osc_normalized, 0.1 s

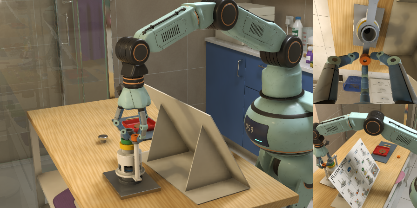R 642 183 186, 0 0 -100, -92 38 0, 32, tips 0 -25 147, 21 12 147, -21 12 147. Base. Camera 1096 1405 695, -37 -88 -30, -92 40 -2

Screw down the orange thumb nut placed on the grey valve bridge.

[0.000, -0.002, -0.003, 0.000, 0.000, 0.005, 0.54, 0.000, 0.000, 0.000, 0.000, 0.000, 0.000, 0.000, 0.000, 0.000, 0.000, 0.000, 0.000]
